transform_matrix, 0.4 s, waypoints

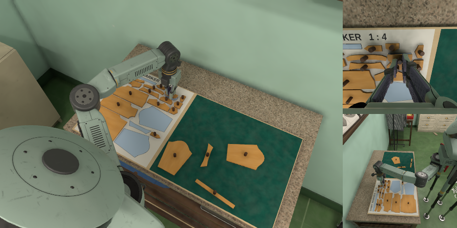R 745 209 53, 0 0 -100, 10 -100 0, 11. Base. Camera 136 -262 1042, 44 34 -84, 59 -81 -2
matrix: 0.995 0.099 -0.002 0.745 0.099 -0.995 -0.003 0.209 -0.003 0.002 -1.000 0.053; gripper: 0.011
base: 0.000 0.000 0.000

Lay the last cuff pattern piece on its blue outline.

matrix: 0.995 0.099 0.000 0.745 0.099 -0.995 -0.002 0.210 0.000 0.002 -1.000 0.040; gripper: 0.000
